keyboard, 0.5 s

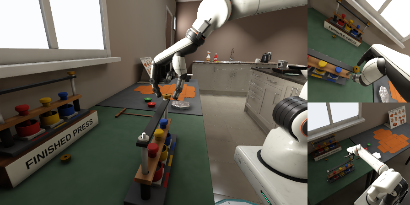R 49 147 529, 0 100 1, -92 0 40, 24, tips 22 35 177, 22 98 178, 9 63 102, -14 57 90, -31 57 83. Base. Camera 337, 0 33 95, 100 0 0

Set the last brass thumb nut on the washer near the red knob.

> a3 r12 s1 e1 x1 thumb -1 0 0 middle 0 -1 2 ring 0 0 4 little 1 -1 1
